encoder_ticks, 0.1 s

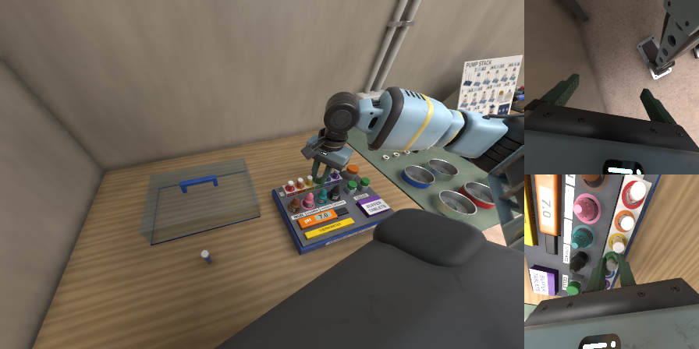R joints 112 72 -82 116 88 -91 113, 443 -371 879, 0 0 -100, 94 34 0, 22. L joints -16 8 -5 66 -55 0 -156, 1 290 350, 33 -2 -94, -63 -75 -21, 110. Torso joints 366. Base. Camera 200 -39 1268, 62 -33 -71, -48 -88 0
3318,2872,1116,3366,3049,1011,3338,22,1868,2143,1986,2799,1419,2044,270,110,366,0,0,2048

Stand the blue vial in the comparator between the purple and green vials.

3389,2874,1087,3369,3085,987,3342,30,1866,2146,1982,2804,1421,2041,272,110,364,0,0,2048
